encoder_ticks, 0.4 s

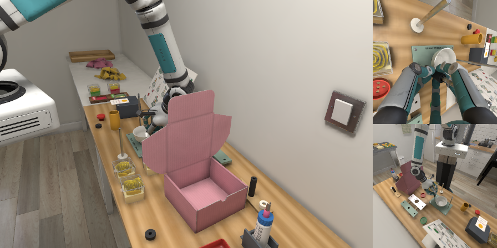R joints 13 53 105 51 48 -77, 536 42 113, -4 60 -80, 94 30 18, 16, tips 0 -14 145, 17 -5 147, 12 15 148, -6 13 145, -15 -6 145. Torso joints 822. Base. Camera 1 -688 606, 62 63 -46, 72 -69 3
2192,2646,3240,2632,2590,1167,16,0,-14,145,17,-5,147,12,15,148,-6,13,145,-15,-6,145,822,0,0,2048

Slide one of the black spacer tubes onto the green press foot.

2193,2715,3202,2656,2573,1131,1,1,-8,142,4,-2,139,4,3,140,-5,3,140,-7,-2,142,822,0,0,2048
